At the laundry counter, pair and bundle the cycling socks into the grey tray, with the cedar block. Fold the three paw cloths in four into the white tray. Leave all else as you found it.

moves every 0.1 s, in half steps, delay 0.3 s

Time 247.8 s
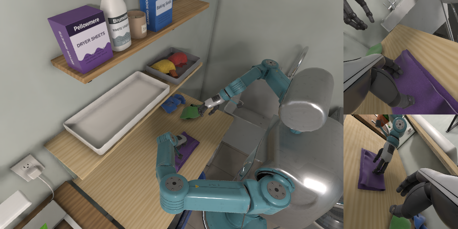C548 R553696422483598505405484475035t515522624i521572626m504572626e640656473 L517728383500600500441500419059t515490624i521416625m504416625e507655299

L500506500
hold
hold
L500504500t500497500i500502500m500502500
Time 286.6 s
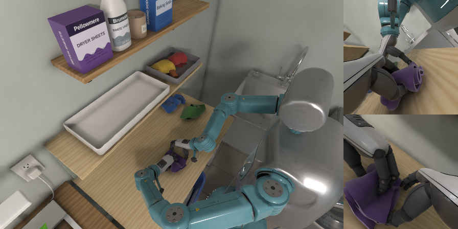C548 R516730376485599494422492562080t515500625i521594626m504594626e583678425 L508730362533585541447552434012t515463622i520436625m503435625e510666279

R526482538500498500500 L499460504504488498500
R532476546 L499454510504486498500
R537470552500498500500 L501450517506484500500t503481493i500516494
R539468556503496500500 L502446523507482498500t503481493
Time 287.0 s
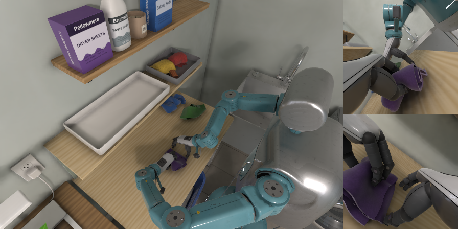C548 R519727381485599494422492562080t515500625i521594626m504594626e585678430 L507725363531584543450554432012t515463622i520436625m503435625e511664276

R540464558503496500500e539482559 L502448528510482498500
R541462556503496500500e543482558 L506450534510480498500m501510496
R540462558504496498500 L507452535510478498500
R540464558 L507450535510478498500
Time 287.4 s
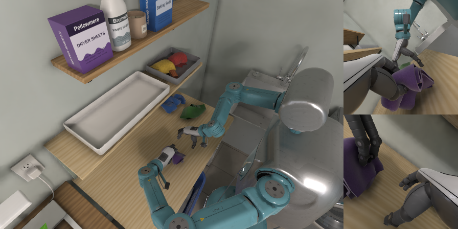C548 R527721393485599494420491560080t515500625i521594626m504594626e591674442 L507713367526582550459557429012t515463622i521437625m503435625e512660271

R540464558503498500500 L508452531510478498500
R539466559503500500500 L509452529508478496500
R538468561504502498500 L511454525508480496500i499516494
R538470561 L510454522508480496500m500511496
